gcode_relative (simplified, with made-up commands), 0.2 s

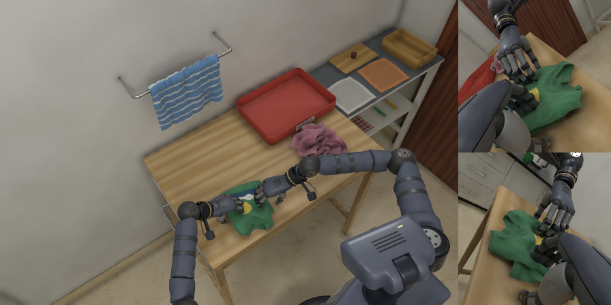R 523 -23 843, 8 21 -97, 33 92 23, 53, tips 15 13 124, 21 81 125, 4 81 125, -13 81 122, -27 83 109. L 557 117 842, -1 -23 -97, 5 97 -23, 50, tips 15 -14 124, 21 -79 125, 4 -80 125, -13 -80 122, -28 -82 109. Base. Camera -1 373 2099, 52 -26 -81, -54 -84 -8

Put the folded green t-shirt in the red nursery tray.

T2 G91 G1 X0.0 Y0.0 Z0.0 A0.0 B0.0 C0.0 S50.6
